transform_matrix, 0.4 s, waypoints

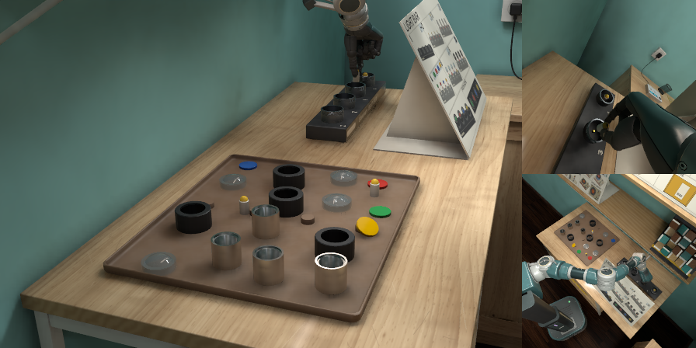R -191 -730 98, 0 0 -100, -99 -16 0, 3, tips 15 34 124, 16 59 125, 6 45 63, -10 43 55, -22 42 50. Base. Camera 1167 64 494, -71 -58 -39, -62 78 -3
matrix: 0.161 -0.987 -0.002 -0.191 -0.987 -0.161 0.002 -0.730 -0.002 0.002 -1.000 0.098; gripper: 0.003; thumb: 0.015 0.034 0.124; index: 0.016 0.059 0.125; middle: 0.006 0.045 0.063; ring: -0.010 0.043 0.055; little: -0.022 0.042 0.050
base: 0.000 0.000 0.000

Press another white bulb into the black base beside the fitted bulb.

matrix: 0.161 -0.987 -0.018 -0.189 -0.987 -0.161 -0.007 -0.731 0.004 0.019 -1.000 0.095; gripper: 0.000; thumb: 0.017 0.048 0.120; index: 0.018 0.045 0.120; ring: -0.010 0.043 0.056; little: -0.021 0.041 0.051
